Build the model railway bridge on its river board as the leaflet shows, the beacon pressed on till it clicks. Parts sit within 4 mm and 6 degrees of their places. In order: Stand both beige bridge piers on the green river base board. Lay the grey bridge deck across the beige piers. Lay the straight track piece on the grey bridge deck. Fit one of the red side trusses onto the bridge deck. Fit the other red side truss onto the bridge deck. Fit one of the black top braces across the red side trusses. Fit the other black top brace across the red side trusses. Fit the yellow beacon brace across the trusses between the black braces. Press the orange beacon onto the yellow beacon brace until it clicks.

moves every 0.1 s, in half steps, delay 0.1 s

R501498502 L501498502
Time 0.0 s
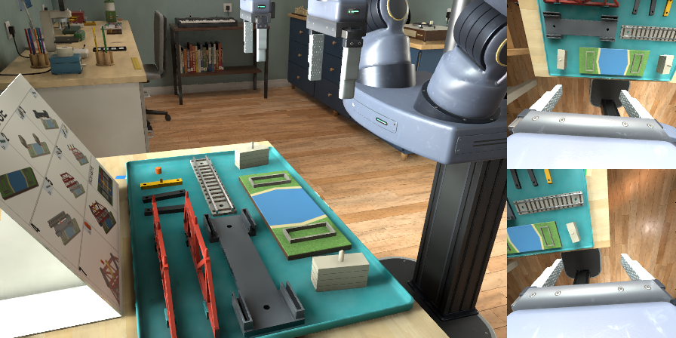C525 R497548514500600500475500597110e546448559 L526542415500600500475500597110e595447418

B502504501
B506516503
B512530505
B516543507
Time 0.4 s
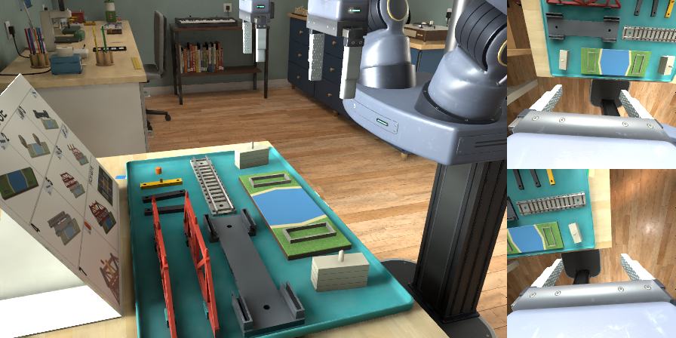C525 R496548510500600500474501597110e546448556 L526542412500600500474501597110e595447416

L502502490 B519549508
B520552509
B519548508
B514537507
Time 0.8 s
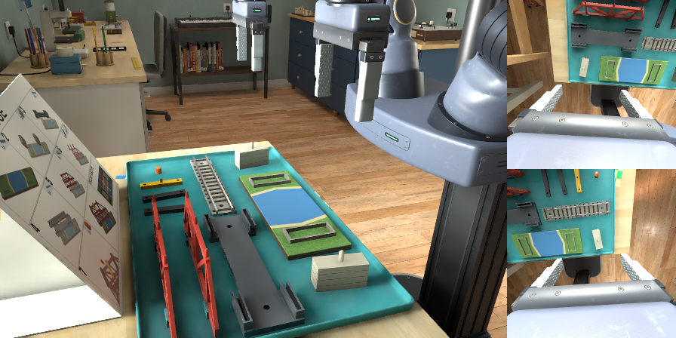C525 R493548484500600500472500596110e542448533 L525543386500600500472500596110e594447394

B510525505
B504510502
R501500507
hold
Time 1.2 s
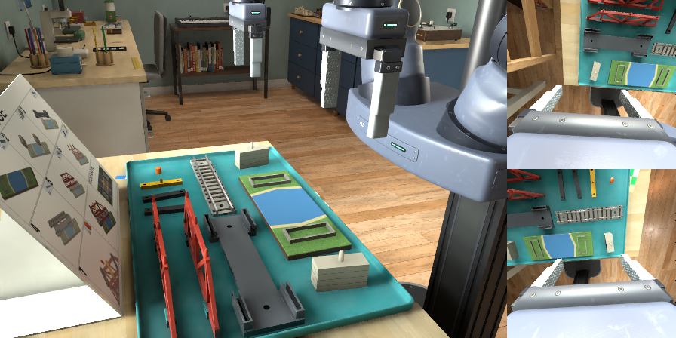C525 R493548473500600500471500596110e540448521 L526542376500600500471500596110e595447382

hold
hold
hold
hold
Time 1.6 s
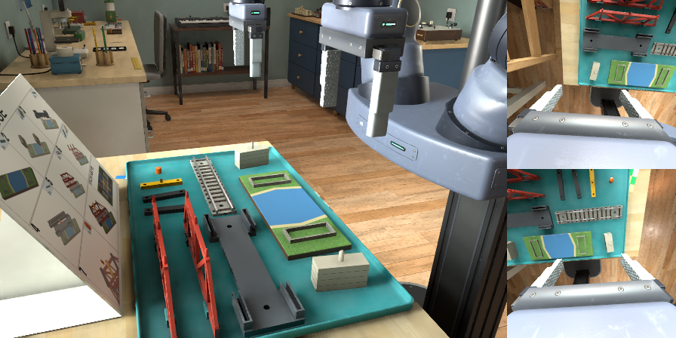C525 R493548473500600500471500596110e540448521 L526542376500600500471500596110e595447382

R503502503500500500460 L501502502500500500460
R504514507500498500460 L503516503500502500460
R503532516500496500460 L505536506500504500460
R506560529500496500500 L508566509500504500500
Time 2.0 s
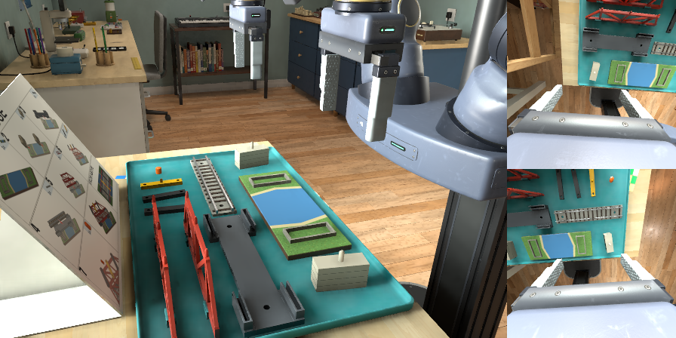C525 R493550474500600500470500595110e540448520 L526545376500600500472500596110e594447382

R506582539500494500460 L509590511500506500460
R509594545500494500469 L510604512500506500469
R510598546498494501500 L510608512498506501500
R510598546498494501500 L512610514498508501500
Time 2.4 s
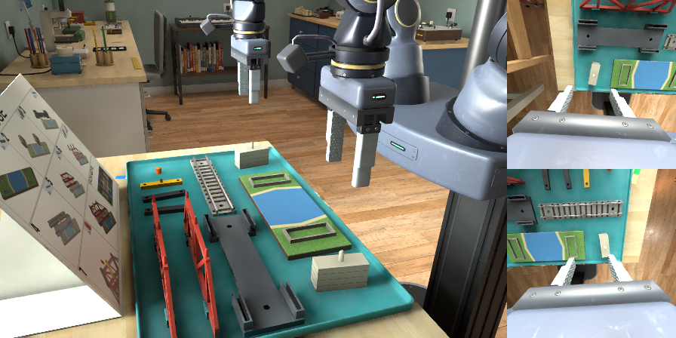C525 R494568482501600500466500594060e534451520 L527565379501600500476500597067e584450379

R509594545500492500500 L512606514501508502500
R508584540500494500500 L510594512501506502500
R507568533501494502500 L509576508498506501500
R508552525501494502500 L508558506498506501500
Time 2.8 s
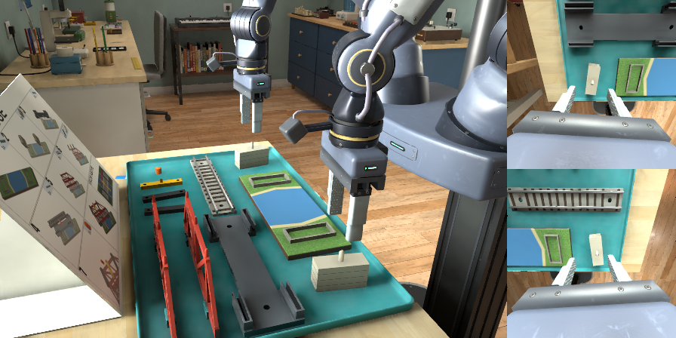C525 R495587491501600500462500592060e523458517 L529586381500600500481500598060e568458377

R504532515500494500500 L504536505500506500500
R502514509 L503518503500504500500
R501506504500498500500 L501508502
hold
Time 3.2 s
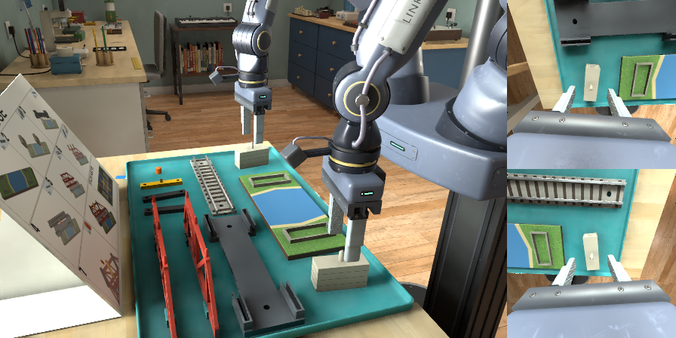C525 R496594494501600500459500591060e517463516 L530594382500600500484500599060e560463377

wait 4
R503498500 L503498500
hold
L503498500
hold
hold
R501516502 L501516502500502500500
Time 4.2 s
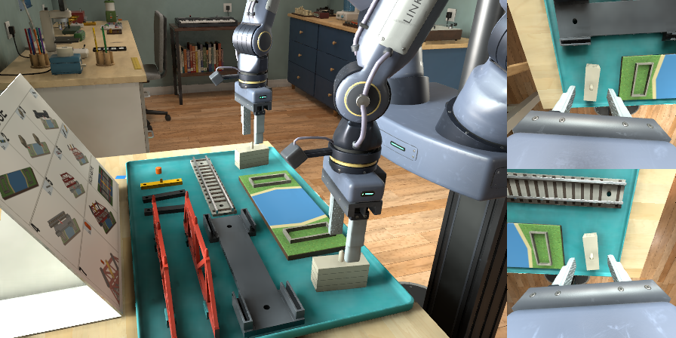C525 R496594494501600500458500591060e517463516 L530594382500600500484500599060e560463377

R501536502 L501536502
R501552502498500501500 L500552500
R503554500500500503460 L502552499500500500460
R503540500500498503460 L503540500500500500460
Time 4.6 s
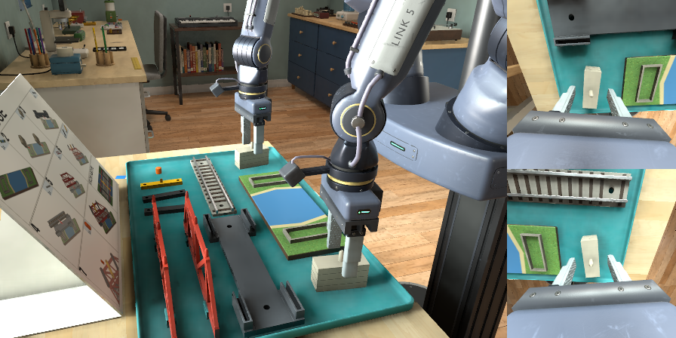C525 R496602495500600500458500591060e513467513 L530602382501600500485500599060e554467377

R502520499500498500460 L502522499500500503460
R503508500500500500500 L501508502
L503502500500500500500
R501498502500500500460 L503498500500500500460
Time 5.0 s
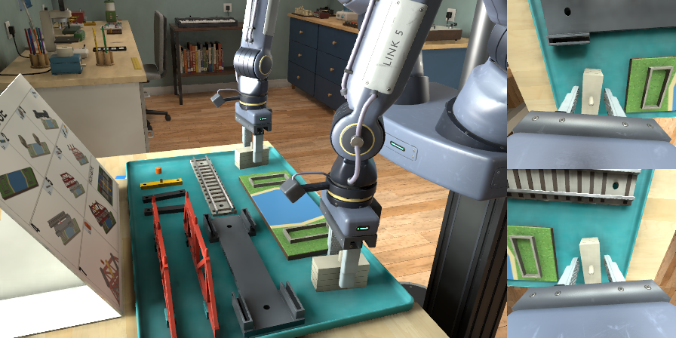C525 R496606494500600500458500591040e509472508 L530606382500600500485500599040e549472378

R501498502500500500467 L502498499500500500467
L501498502
hold
hold
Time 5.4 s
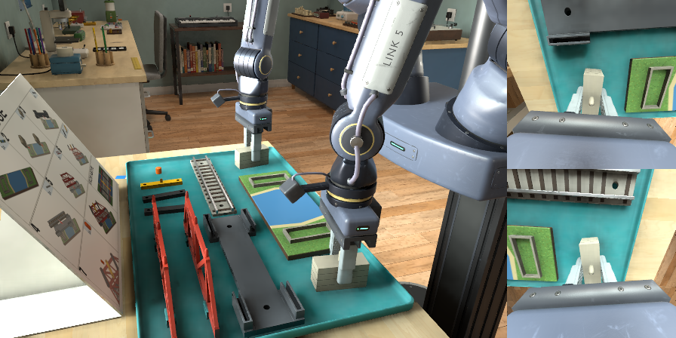C525 R496606494500600500458500591029e509472508 L530606382500600500485500599029e549472378

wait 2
R502482499500502500500 L501482502500498500500
R504464492500504500500 L500464506500496500500
R513454466500506500500 L493454535500494500500
R524456435500508500500 L485456570500492500500
